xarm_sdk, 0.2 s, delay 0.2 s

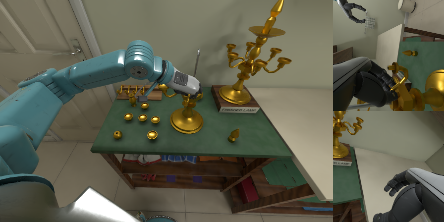R 455 -332 295, 5 12 -99, 91 -41 0, 52, tips 15 13 124, 24 80 125, 6 80 125. L 532 112 205, 62 -1 -79, -12 99 -10, 3, tips 15 -37 124, 24 -54 125, 6 -56 125. Base. Camera 172 34 489, 63 30 -72, 43 -90 0
right.set_servo_cartesian([454.8, -331.9, 294.5, -179.9, -7.6, 65.8])
right.set_gripper_position(464)
right.move_thumb(15.3, 12.9, 124.4)
right.move_index(24.1, 80.4, 125.3)
right.move_middle(5.9, 80.0, 125.2)
left.set_servo_cartesian([531.6, 111.5, 205.0, -172.5, 37.3, -168.6])
left.set_gripper_position(24)
left.move_thumb(14.7, -37.5, 124.3)
left.move_index(23.8, -54.3, 125.5)
left.move_middle(6.0, -56.0, 125.3)
base.move(0.0, 0.0, 0.0)

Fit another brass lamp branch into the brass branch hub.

right.set_servo_cartesian([454.5, -331.8, 294.6, -179.9, -7.6, 65.8])
right.set_gripper_position(463)
right.move_thumb(15.4, 12.8, 124.4)
right.move_index(24.1, 80.6, 125.3)
right.move_middle(5.9, 79.6, 125.1)
left.set_servo_cartesian([531.5, 110.3, 198.3, -175.5, 37.5, -170.7])
left.set_gripper_position(0)
left.move_thumb(16.1, -49.8, 119.8)
left.move_index(22.7, -48.1, 122.4)
left.move_middle(5.7, -50.4, 122.9)
base.move(0.1, 0.0, 0.0)
